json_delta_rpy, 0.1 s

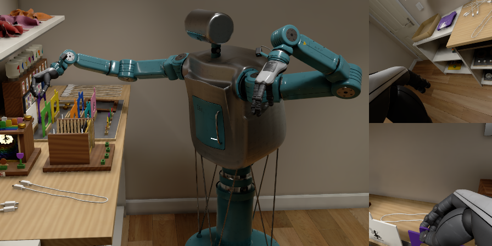R 675 -501 129, 35 61 -71, 87 -50 -1, 0, tips 15 39 123, 23 53 125, 6 53 125. L 297 469 246, 0 0 -100, -91 -42 0, 96, tips 15 12 123, 21 -106 124, 4 -106 125. Base. Camera 1285 1536 638, -53 -80 -30, -84 55 1

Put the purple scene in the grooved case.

{"right": {"position": {"x": -0.1, "y": 0.0, "z": 8.4}}}
